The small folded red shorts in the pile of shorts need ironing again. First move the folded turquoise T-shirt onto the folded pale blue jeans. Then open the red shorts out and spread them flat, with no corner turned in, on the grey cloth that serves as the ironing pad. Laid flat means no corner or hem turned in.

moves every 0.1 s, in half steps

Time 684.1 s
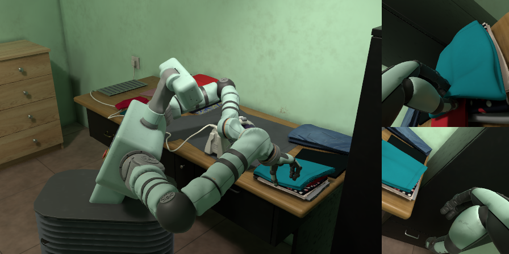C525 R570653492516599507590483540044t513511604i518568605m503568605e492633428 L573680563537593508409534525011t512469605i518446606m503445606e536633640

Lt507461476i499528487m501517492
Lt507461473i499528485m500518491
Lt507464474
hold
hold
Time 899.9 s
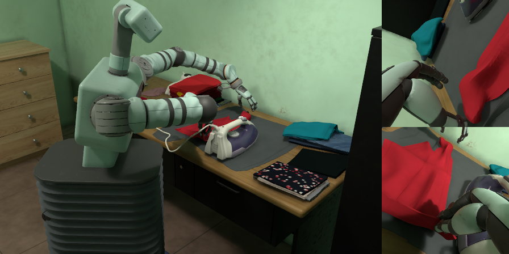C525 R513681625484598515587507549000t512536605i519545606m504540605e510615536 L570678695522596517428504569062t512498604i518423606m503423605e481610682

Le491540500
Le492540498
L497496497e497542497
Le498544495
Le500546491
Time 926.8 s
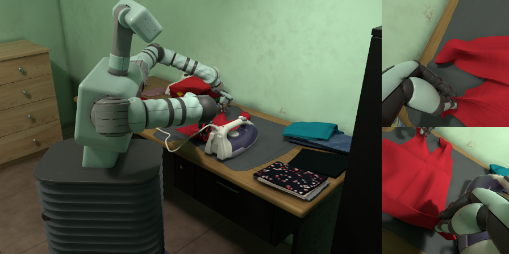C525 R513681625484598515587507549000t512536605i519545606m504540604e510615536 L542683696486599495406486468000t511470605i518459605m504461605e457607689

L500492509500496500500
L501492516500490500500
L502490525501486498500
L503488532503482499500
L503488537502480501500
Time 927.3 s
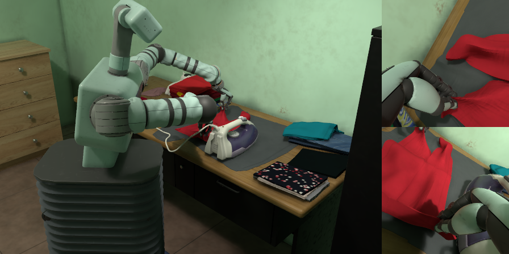C525 R513681625484598515587507549000t512536605i519545606m504540604e510615536 L543681702487599494410486459000t511469605i518459605m504461605e458608689

L505490537502480501500
L506492536502480501500
L507496532504482502500
L508500530505482502500
L509502528505482502500
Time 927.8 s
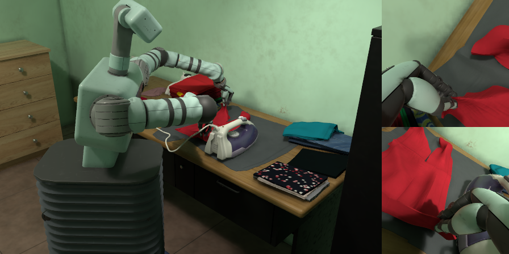C525 R513681625484598515587507549000t512536605i519545606m504540604e510615536 L545681712486599493420485443000t511469605i518459605m504461605e462612688

L509502528505482502500
L508502526505484502500
L506502520504488502500
L502500514504490502500
L500498509
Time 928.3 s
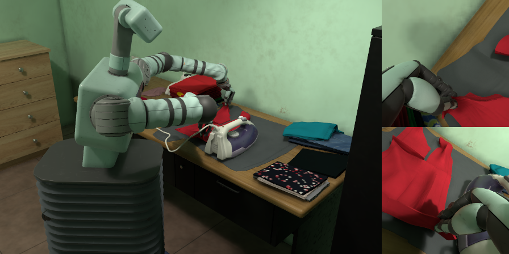C525 R513681625484598515587507549000t512536605i519545606m504540604e510615536 L548683719485599494429485432000t511469605i518459605m504461605e467617687

L499496502503498499500m501514491
L498494499
hold
hold
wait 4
L497490497
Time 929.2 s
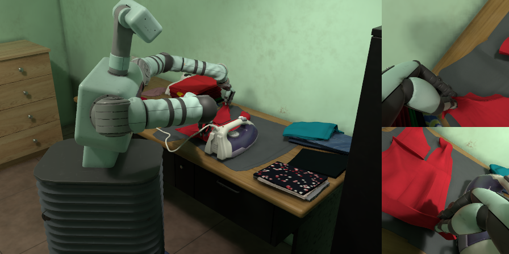C525 R513681625484598515587507549000t512536605i519545606m504540604e510615536 L548682719485599495429486431000t511469605i518459605m504461605e468617686

L500484496502500496500
L500474496502500495500
L498466495503500493500
L500458491504498491500
Ri495467480 L503456488505500489500
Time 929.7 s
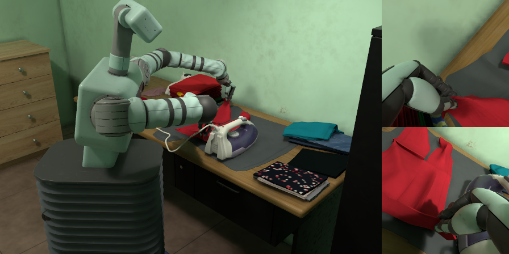C525 R513681625484598515587507549000t512536605i519545606m504540604e510615536 L549675718492600498429493430000t511469605i518459605m504461605e465612688

L507458485505500489500
L509460480504500491500
Ri495467479 L514464474505500489500
L519470469505500489500
L518476471504500491500
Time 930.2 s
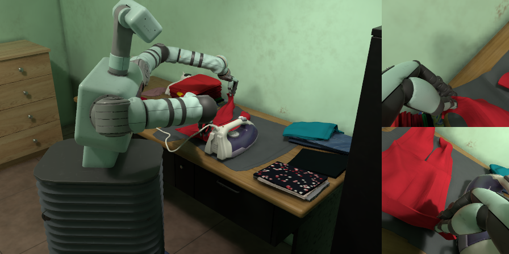C525 R513681625484598515587507549000t512536605i519545606m504540605e510615536 L553666712501600503429503430000t511469605i519459605m504461605e463607688

L514478474503500493500
L508482482502500495500
L504488486502500496500
hold
hold
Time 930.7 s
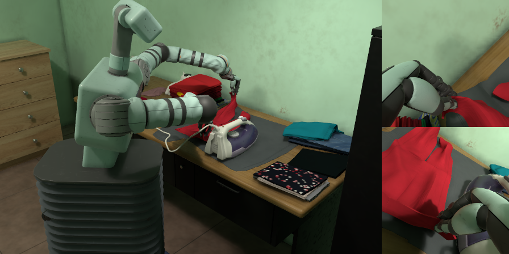C525 R513681625484598515587507549000t512536605i519545606m504540605e510615536 L556664709505600504429506430000t511469605i519459605m504461605e463607688

hold
hold
hold
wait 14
L499496497498498499500
L498498499493498497500
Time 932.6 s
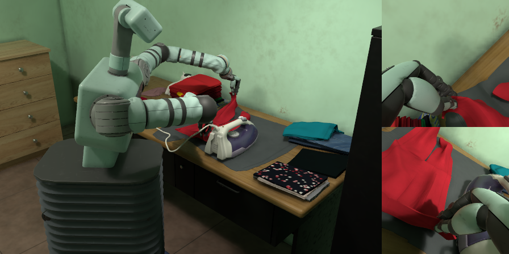C525 R513681625484598515587507549000t512536605i519544606m504540605e510615536 L556664709505600504429506429000t511469605i519459605m504461605e463607688

L499500502486496496500
L499502502481492493500
L500506500475488493500
L501508503473488492500
L500508504471488491500
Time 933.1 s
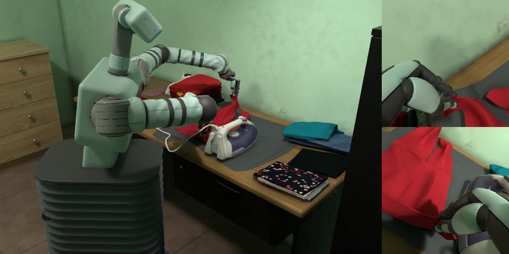C525 R513681625484598515587507549000t512536605i519544606m504540605e510615536 L557666709511598485435495424000t511469605i519459605m504461605e463609688

L500508504471488491500
L499508502471488491500
L499508502471488491500
L499508502471488491500
L499508502471488491500
